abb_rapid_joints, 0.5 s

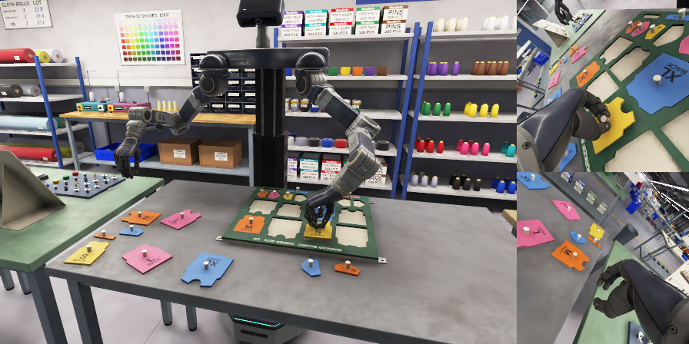R joints 98 51 -82 103 54 -67 -3, 432 -419 121, 0 -1 -100, 100 0 0, 22, tips 15 28 124, 23 65 125, 6 66 125, -10 40 66, -22 39 60. L joints 48 61 -74 48 94 -87 -100, 520 299 46, 1 2 -100, 8 100 2, 4, tips 15 -38 124, 23 -58 126, 6 -55 126, -10 -42 59, -22 -41 53. Torso joints 666. Base. Camera 1390 342 513, -91 -25 -33, -26 97 -1
T_ROB_R: MoveAbsJ [98.4,50.6,-82.5,103.3,53.8,-66.8,-3.0], vmax, fine, tool0;
T_ROB_R: g_MoveTo 22.3;
T_ROB_R: Set_thumb [15.0,28.3,124.1];
T_ROB_R: Set_index [23.4,65.4,125.2];
T_ROB_R: Set_middle [5.9,65.8,124.9];
T_ROB_R: Set_ring [-9.7,40.4,66.3];
T_ROB_R: Set_little [-21.5,38.9,59.9];
T_ROB_L: MoveAbsJ [47.8,61.2,-73.6,48.3,93.6,-86.9,-99.6], vmax, fine, tool0;
T_ROB_L: g_MoveTo 3.7;
T_ROB_L: Set_thumb [14.9,-37.7,124.3];
T_ROB_L: Set_index [23.5,-57.8,125.6];
T_ROB_L: Set_middle [5.7,-55.1,125.7];
T_ROB_L: Set_ring [-10.0,-41.6,58.7];
T_ROB_L: Set_little [-21.7,-40.5,53.4];
Set_torso [665.6];
Set_base [0.0,0.0,0.0];

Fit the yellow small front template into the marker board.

T_ROB_R: g_MoveTo 22.2;
T_ROB_R: Set_thumb [15.0,29.0,124.2];
T_ROB_R: Set_index [23.4,64.9,124.7];
T_ROB_R: Set_middle [5.9,66.4,125.0];
T_ROB_R: Set_ring [-10.2,40.4,66.2];
T_ROB_R: Set_little [-21.3,39.0,60.0];
T_ROB_L: MoveAbsJ [46.6,60.7,-73.3,46.6,93.4,-86.2,-100.7], vmax, fine, tool0;
T_ROB_L: g_MoveTo 0.0;
T_ROB_L: Set_thumb [14.6,-44.1,122.3];
T_ROB_L: Set_index [22.8,-54.2,124.5];
T_ROB_L: Set_middle [6.4,-52.0,124.2];
T_ROB_L: Set_ring [-10.0,-42.1,58.2];
T_ROB_L: Set_little [-21.4,-40.5,53.3];
Set_base [0.1,0.0,0.0];
